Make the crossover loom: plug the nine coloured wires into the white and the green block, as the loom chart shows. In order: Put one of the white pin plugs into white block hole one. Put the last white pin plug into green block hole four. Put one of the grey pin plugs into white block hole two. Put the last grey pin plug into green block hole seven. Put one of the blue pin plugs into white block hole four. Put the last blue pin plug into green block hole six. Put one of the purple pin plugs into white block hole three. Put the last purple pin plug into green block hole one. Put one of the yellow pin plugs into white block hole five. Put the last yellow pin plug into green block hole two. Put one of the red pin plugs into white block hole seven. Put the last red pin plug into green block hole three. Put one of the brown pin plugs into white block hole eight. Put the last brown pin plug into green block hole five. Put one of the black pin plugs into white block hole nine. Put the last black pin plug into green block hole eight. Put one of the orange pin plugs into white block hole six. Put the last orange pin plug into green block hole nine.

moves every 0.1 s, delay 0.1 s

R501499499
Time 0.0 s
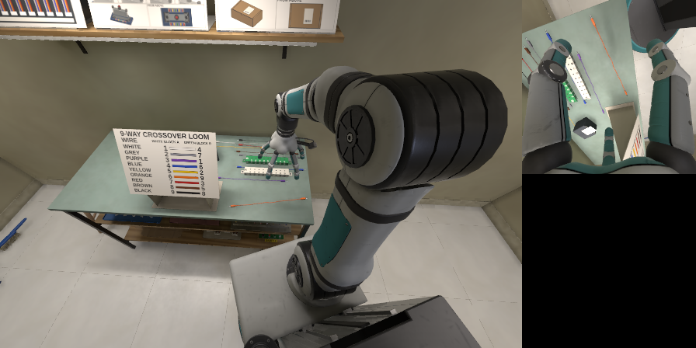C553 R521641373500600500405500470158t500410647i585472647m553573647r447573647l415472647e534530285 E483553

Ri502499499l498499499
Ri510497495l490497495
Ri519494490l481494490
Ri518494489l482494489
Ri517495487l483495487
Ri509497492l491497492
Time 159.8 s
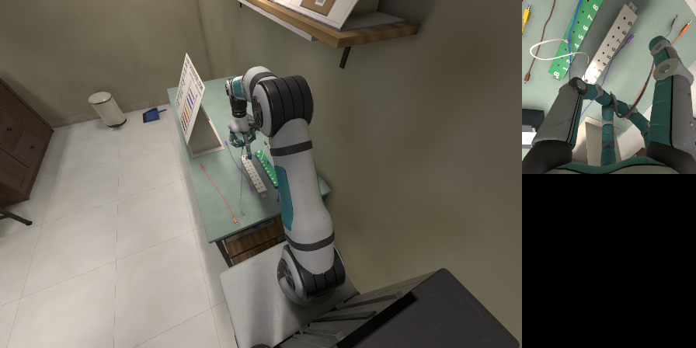C551 R480649414504599489403501476002t500491632i589471645m506511633r495504629l411471645e511551331 E475551

R509520520508468502500
R507531513506479502500
R503537506503490502500
R502540501501496501500
R501538499
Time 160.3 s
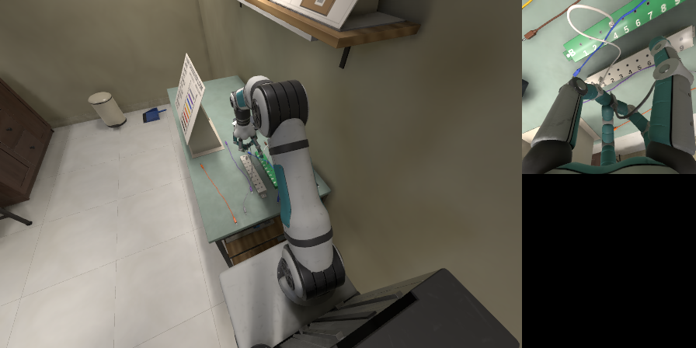C551 R483667421503600498417501444002t500491632i589471645m506511633r495504629l411471645e510556337 E475551

R501529499
R501520499t500509493m495489492
R501510499t500506495m497491494r502501500l501500500
hold
hold
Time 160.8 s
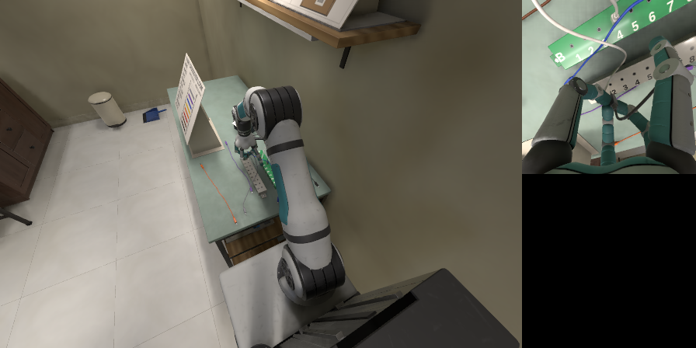C551 R483677421503600498417502444003t500491632i589471645m506511633r495504629l412471645e509560340 E475551

Rr502500500
hold
hold
R501506501495497500500
R501512502491494500500
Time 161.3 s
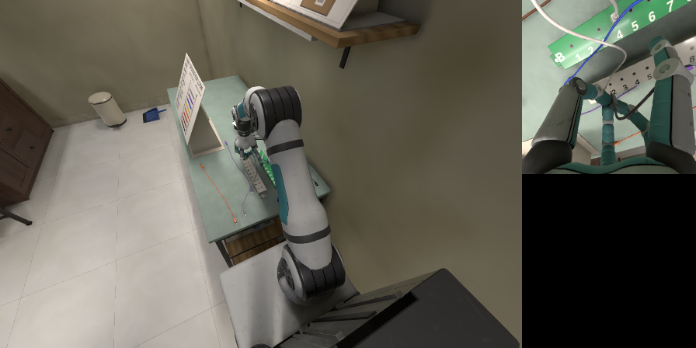C551 R483678421503600496418500442003t500491632i589471645m506511633r495504629l412471645e508561342 E475551

R501513502492496500500
R502509501496498500500
R504505501
R506503501
R509501502
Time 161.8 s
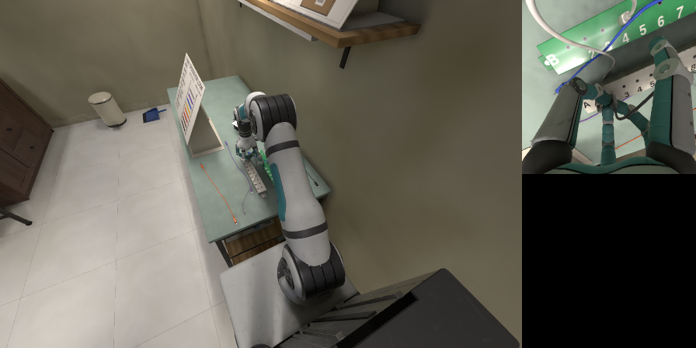C551 R484683422504599488421496439003t500491632i589471645m506511633r495504629l412471645e508567346 E475551

R509499502
R501497500
R492496497
R491492496
R495489497
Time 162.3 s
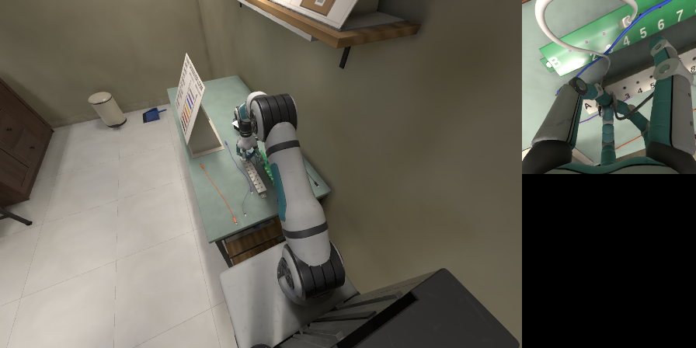C551 R483681421504599488421496439002t500491632i589471645m506511633r495504629l412471645e508567345 E475551

R498492498
hold
hold
hold
R503502500
R504505500
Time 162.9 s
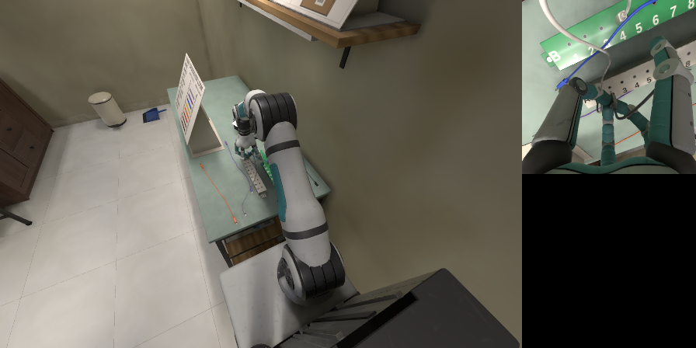C551 R483679421504599488421496439002t500491632i589471645m506511633r495504629l412471645e508566345 E475551

R502506499
R500504498
R498503498
R498503499
R499503500
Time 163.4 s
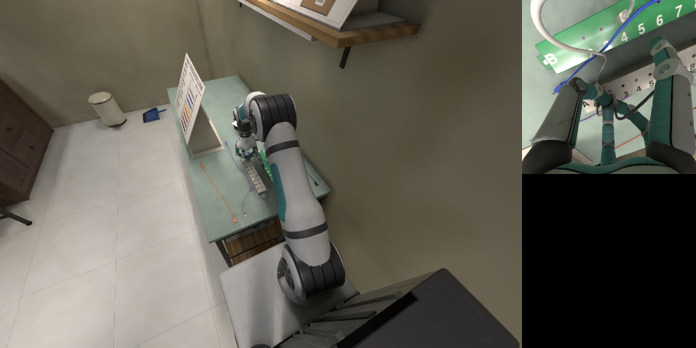C551 R483683421504599488421496439002t500491632i589471645m506511633r495504629l412471645e508567346 E475551

R501503500
R501504499
R501505499
Rm496491494r502500499l499500500
Rt500507494m495491493r503499498
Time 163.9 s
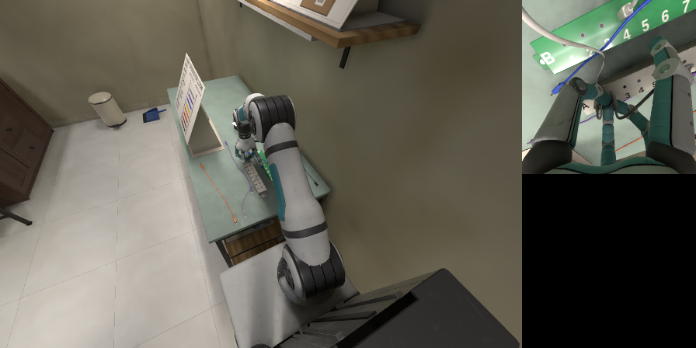C551 R482685421504599488421496439003t500491632i589471645m506511633r495504629l412471645e507568347 E475551

Rt500508494m494490493r503498498
Rt500509493m494489492
Rr504498497
hold
hold
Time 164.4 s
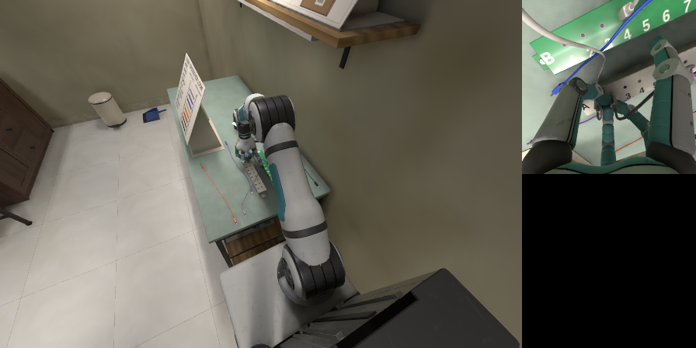C551 R482685421504599488421496439002t500491632i589471645m506511634r495504629l411471645e507568347 E475551

R502504499
R502505499
R501505499
hold
hold
